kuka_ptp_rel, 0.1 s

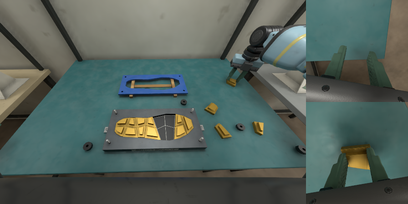R joints 125 38 -97 41 96 -90 28, 662 -445 26, -2 0 -100, -42 -91 1, 33. L joints 119 98 -66 127 104 -107 -72, 318 456 126, -1 0 -100, -97 23 1, 37. Torso joints 345. Base. Head 0 52. Camera 210 0 389, 62 0 -78, 0 -100 0

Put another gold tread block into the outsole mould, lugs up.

R: PTP_REL {A1 0.82, A2 0.67, A3 0.25, A4 2.04, A5 -0.19, A6 -0.79, A7 0.38}
R: GRIP(21.5)
L: PTP_REL {A1 0.01, A2 0.06, A3 0.00, A4 0.02, A5 0.01, A6 0.02, A7 -0.04}
